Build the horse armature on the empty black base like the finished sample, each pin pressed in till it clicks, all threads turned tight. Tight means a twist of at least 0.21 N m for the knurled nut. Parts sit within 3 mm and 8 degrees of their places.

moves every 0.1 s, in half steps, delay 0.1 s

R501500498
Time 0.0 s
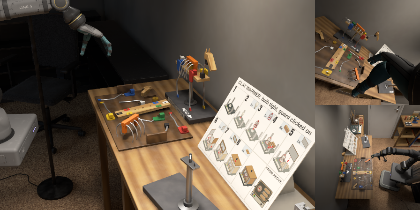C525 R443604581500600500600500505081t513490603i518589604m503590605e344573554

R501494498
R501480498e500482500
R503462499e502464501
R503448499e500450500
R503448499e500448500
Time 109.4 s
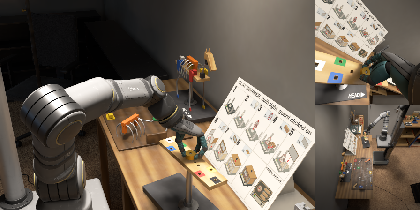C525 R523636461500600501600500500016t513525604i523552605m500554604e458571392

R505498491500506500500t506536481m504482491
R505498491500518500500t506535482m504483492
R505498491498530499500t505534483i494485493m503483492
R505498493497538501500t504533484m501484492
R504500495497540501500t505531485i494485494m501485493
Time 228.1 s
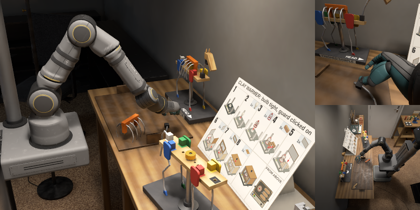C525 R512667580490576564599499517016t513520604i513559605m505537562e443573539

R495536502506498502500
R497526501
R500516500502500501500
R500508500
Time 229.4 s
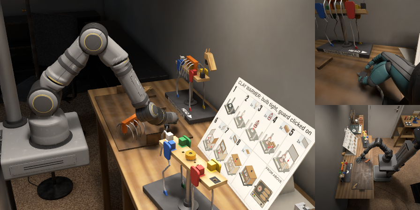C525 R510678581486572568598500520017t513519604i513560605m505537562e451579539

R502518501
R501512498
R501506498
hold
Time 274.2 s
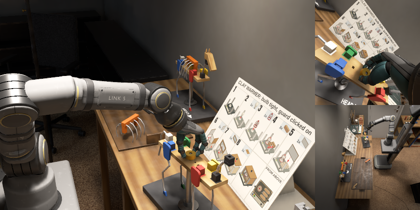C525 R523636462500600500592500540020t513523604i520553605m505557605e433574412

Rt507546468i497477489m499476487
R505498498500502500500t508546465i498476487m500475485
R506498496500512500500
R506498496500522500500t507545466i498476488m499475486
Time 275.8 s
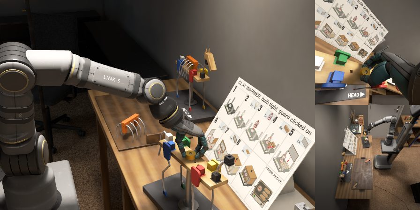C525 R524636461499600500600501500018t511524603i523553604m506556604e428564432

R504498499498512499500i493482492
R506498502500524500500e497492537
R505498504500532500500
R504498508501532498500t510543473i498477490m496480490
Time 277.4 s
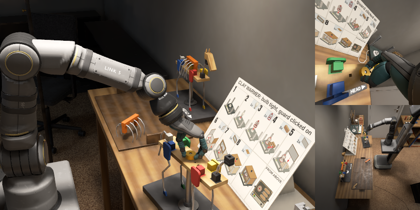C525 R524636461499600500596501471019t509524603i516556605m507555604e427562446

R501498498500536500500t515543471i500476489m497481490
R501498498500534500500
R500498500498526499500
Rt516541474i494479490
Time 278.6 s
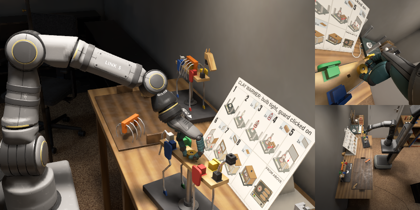C525 R523635459500600499586500450007t517530602i519558605m505541598e426564462

R507498505t507529482i498473489m500502502
Rt507527485i498475490m500503503
Rt507526485i500476491m500503502
Rt498522488i502488496m500498500
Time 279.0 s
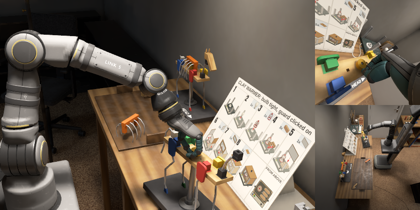C525 R523635460500600499586500449000t520541598i515545601m505540598e426564462

Rt491484507i503507504m501511507
Rt491485507i502506503
R504500506i501505502
R502502505i502507502
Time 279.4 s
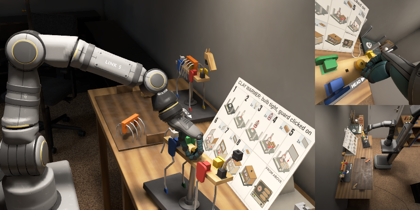C525 R523635459500600499586500449002t515533603i518546603m505549604e426564462

Rt498493502
Rt498493502i503508503m500503502
Rt497492502i503509503m500504502
R504502501500500500500t497492502i504510503
Rt497492501i504510502
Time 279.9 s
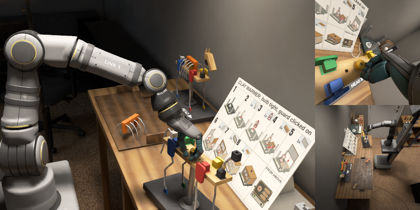C525 R523635459499600499586500449007t514530604i519548605m505551605e426564461

Rt497492501i504511502m500503501
R505502508t499497501m500501500
Rt501502500m500499499
Rt502499499i499503499m500503499
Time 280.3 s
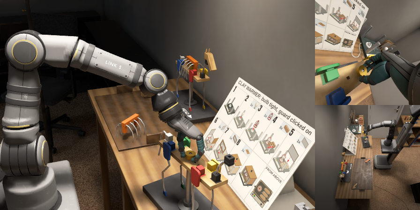C525 R523635459499600499586500449022t510522605i523558607m505554606e426564461

Rt503492499i498505499m500509500
Rt503486499i498508499m500513500
Rt501489499i498506499
Rt500495500
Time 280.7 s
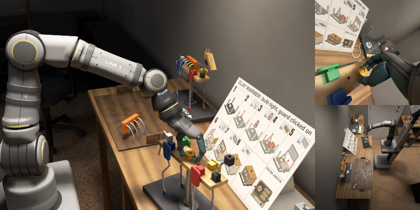C525 R523635459500600499586500449034t513516605i521563606m505561606e426564461

Rt499500500
hold
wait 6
R502502501
hold
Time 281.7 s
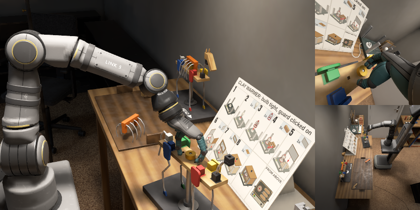C525 R523635459500600499586500449043t513511604i520567605m505567605e426564461

hold
hold
R504498501
R505498504
R506498506
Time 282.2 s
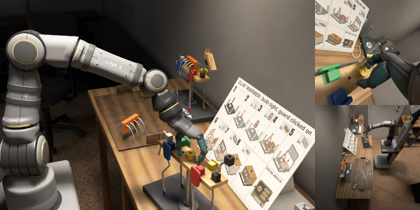C525 R523635459500600499586500449043t513511604i520567605m505567605e426564461

R506500506500496500500
R505500504500482500500
R504498501500464500500
R503500499501438503500
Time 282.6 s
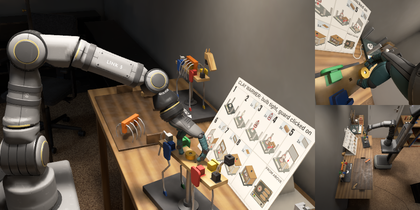C525 R524635461500600499589500454043t513512604i520567605m505567605e426564462

R501500498501418503500
R501500498501404503500
R501498498502398501500
R503500499502398501500
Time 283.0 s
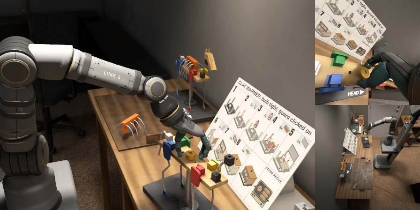C525 R524635461499600499600501509043t513512604i520567605m505567605e428565431

R503502499502402501500
R503502497500416500500
R501502498500434500500e541578411
R499500502500460500500
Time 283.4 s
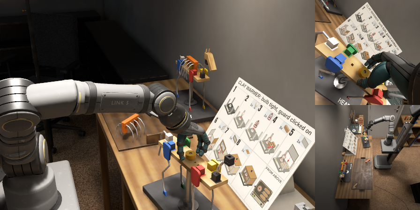C525 R524635460499600499584501554043t513512604i520567605m505567605e434575411

R496500505
R497500508
hold
hold
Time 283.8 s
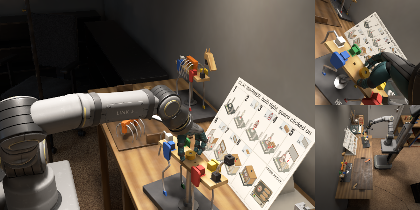C525 R524635461500600499576501564043t513512604i520567605m505567605e438581404

hold
R499500502t500503500i500498500m500497500
R500500506t500509500i500492500m500491500
Rt500512500i500488500m500488500
Rt500512500i500489500m500488500
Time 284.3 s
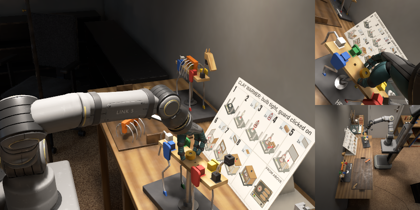C525 R523635462499600499577501564033t513516604i520562605m505561606e438581405

Rt500506500i500496500m500494500
Rt500498499i500496500m500500499
Rt502523492i499491497m499488494
Rt506543478i497480492m499477488
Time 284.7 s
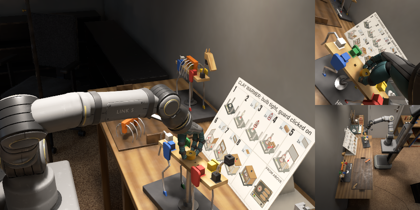C525 R523635462499600499577501564024t512519605i520554605m506556606e438581405

Rt509553462i496474486m498471482
R502500501500502500500i497477487
R505500498500512500500t510551462i497478488m501469482
R508500490500524500500t501529476i497482490m499474485
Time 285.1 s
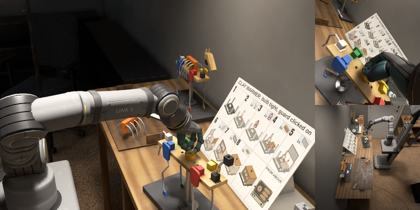C525 R523636464499600499577501564000t520543597i518545602m505548603e438581405

R500498487500532500500t500524482i498481492m499483491
R500496489500536500500t494482508i501504503m501513506
R500498489500536500500m501515506
R500500489500532500500m501514504
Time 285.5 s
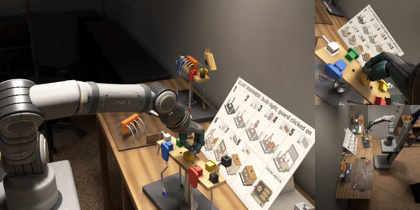C525 R524635463499600500587501550000t518544598i519550605m505548604e435576410

Rt493480506
Rt491477506m500499500
Rt490474506m500496499
R499500496500500500500t489472506
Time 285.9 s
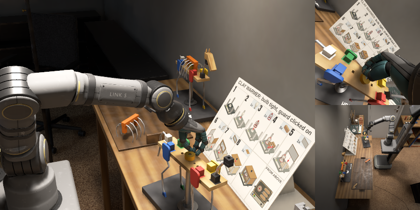C525 R524635463499600500592501540000t519541600i520552606m506555606e433572416

R499500496t488470505
Rt487470504
Rt487472503
Rt486474502
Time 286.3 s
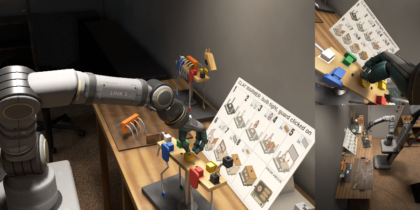C525 R525634464500600500592500540010t516530603i520552606m506552605e433571416

Rt486475501
hold
Rt487481499
hold
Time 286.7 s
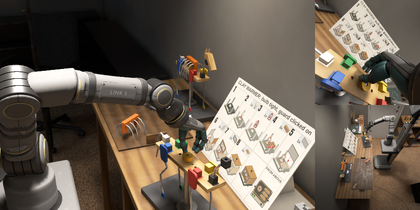C525 R524635464499600500592501540021t512518606i520552606m506552605e433571416

Rt492495498
Rt505513500
Rt510519500
Rt510518500
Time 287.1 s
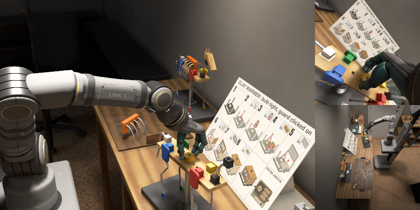C525 R524635462499600500592501540029t505511605i520552606m506552605e433572416

Rt507517498
Rt505517497
Rt503518497
Rt502518496
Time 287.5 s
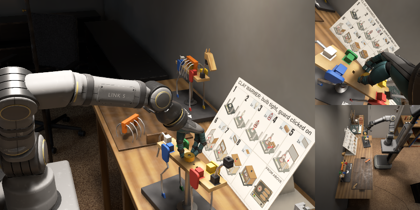C525 R524635463499600500592501540018t515522605i520552606m506552605e433572416

Rt499512497
Rt497509497
Rt496500499i500504500m500504500
R501500498t494489501i500510500m500509500
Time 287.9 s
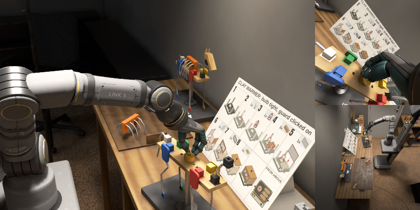C525 R524635463499600500592501540005t517536602i520552606m506553605e433572416

R499500497t494480501i500513500m500513500
R495500496t493476502
R492500493t493474502
R494500494t494479500
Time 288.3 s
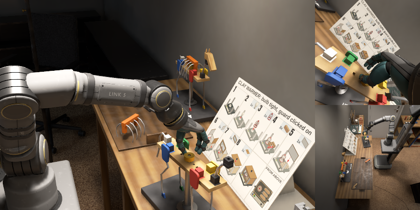C525 R523635463499600500592501540033t514519603i520564606m506565605e433571416

R495500496t498491500
R494500498500498500500t502502501
R495500496500494500500t503506501
R498500493500486500500t502506501
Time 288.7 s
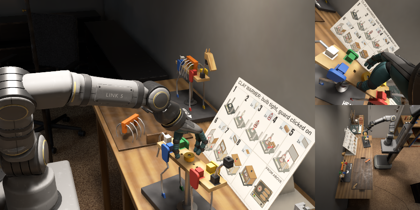C525 R522635462500600500591500540045t511508604i520565606m506566605e431571415

R502500490500478500500
R505502487500472500500
R507502486500468500500
R507502486500466500500
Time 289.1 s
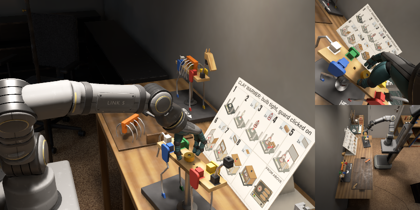C525 R522635460500600500584500554041t512512605i520565606m506566605e433577408

R507502488500468500500
R505502491500474500500
R504500495500482500500
R503500497500490500500
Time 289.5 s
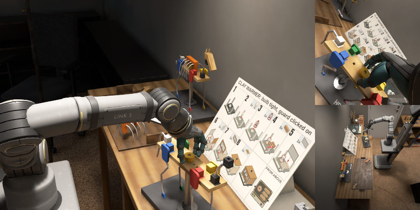C525 R523635458500600500574500567041t512512605i520565606m506566605e436582403

hold
hold
hold
R497498501t500504500i500495500m499495500
R497498503t500510500i500489500m499489500
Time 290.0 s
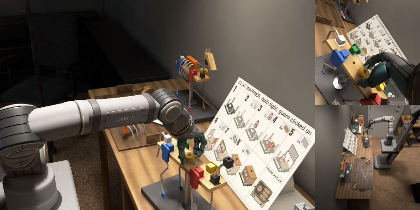C525 R523635458500600500572500569039t512513605i520565606m506565605e437584402

R497498503t501506499i500496499m500497499
Rt503526492i499487496m500488495
R499500502t500503500i500499500m500496500
Rt500506499i500497500m500497500
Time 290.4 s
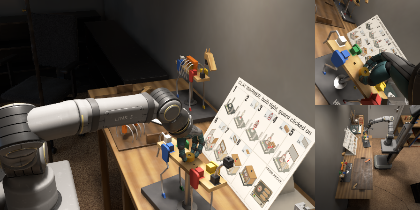C525 R523635458500600500573500569022t513523604i520557605m505556604e437584402

Rt503528489i498485496m499488496
Rt507545471i497475489m499479488
R500500500501506503500t508547467i497473487m499477487
R501500503502514501500t507546469i497472487m500477487
R501500503500524500500t507542474i498474489m500478489
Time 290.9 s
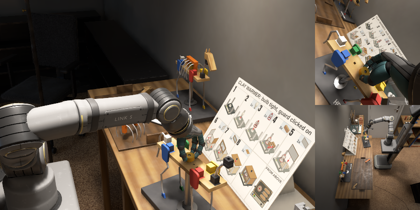C525 R523635458500600500573500568019t513524604i519557605m504555604e437583402

R501500503500530500500t506539478i498477491m500481491
R501500503499534502500t505533483i498481493m500484493
R501500503499532502500t505527489i498485495m500487495
R501500503500524500500t506520493i497489497m503493497
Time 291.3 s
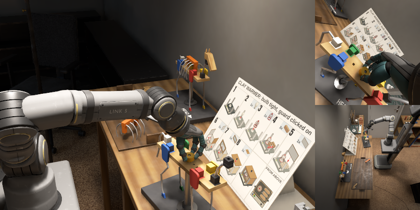C525 R523635458500600501583500556018t510524604i521556605m502554604e433578406

Rt506512497i497493498m502496499
R501500503500504500500t506509498i498495499m501497499
Rt506506499i498496499m500498499
Rt506506499
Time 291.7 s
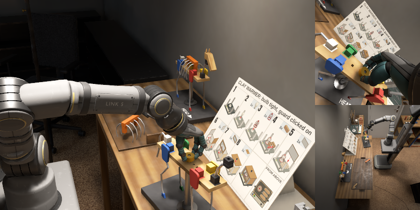C525 R523635458500600501589500547020t510523604i520556605m505555605e431575410

R499500502500502500500t507511498i499494499m500496499
R499500502500514500500t507519494i499490497m500493497
R499500502500526500500t508527489i498486495m500489495e487474536
R501500503500536500500t508526490m499489496
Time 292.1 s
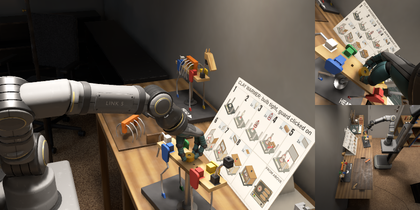C525 R523635458500600500589500545020t510523604i520556605m505555605e431574411

R501500504500540500500i497486496
R501500503500542500500t510525491
R501500503500540500500t512523492i498488496
R502500501500528500500t514518494i498490497m500491497
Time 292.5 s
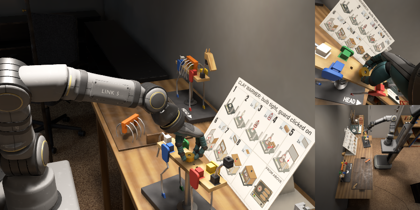C525 R523635459500600501597500524019t506524604i520554605m505555605e428568421

Rt514514497i498493498m500493498
R500500500t513510498i498495498m500495498
Rt512508499i499496499m500496499
Rt510506499i499497499
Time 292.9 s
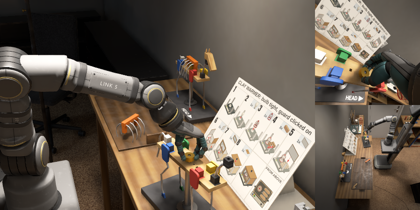C525 R523635458500600501599500513020t506523604i520555605m505556605e427565427

Rt507504500i499498500m500497500
Rt502502500i499499500m500499500
Rt499500500i500500499m500500499
Rt500499500i500501500m500501500
Rt500499500i500502500m500502500
Rt501498500i500502500m500502500
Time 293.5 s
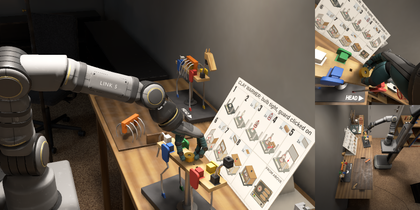C525 R523635459500600501599500512024t505521604i520557605m505558605e427565427

Rt502494500i500505500m500505500
Rt505491500i500508500m500508500
Rt505493500m500506500
Rt505496501
